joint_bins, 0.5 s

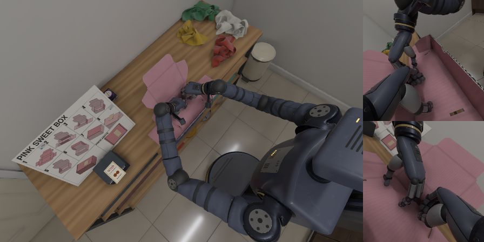R joints 37 18 -31 102 24 -70 15, 624 -72 887, 27 12 -95, 87 39 30, 7, tips 15 36 124, 21 58 125, 4 58 126, -12 58 121, -28 60 109. L joints 62 16 -49 70 78 -81 -46, 597 19 877, 1 0 -100, -7 100 0, 57, tips 14 -11 124, 21 -84 125, 4 -82 125, -12 -85 121, -27 -87 109. Torso joints 630. Base. Camera 311 287 1749, 26 -25 -93, -76 -65 -4

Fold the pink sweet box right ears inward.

143 147 139 139 182 103 100 18 128 128 128 128 128 128 128 128 128 128 128 128 128 128 128 128 128 128 128 128 128 128 155 128 128 128 128 128 128 128 128 128 128 128 128 128 128 128 128 128 128 128
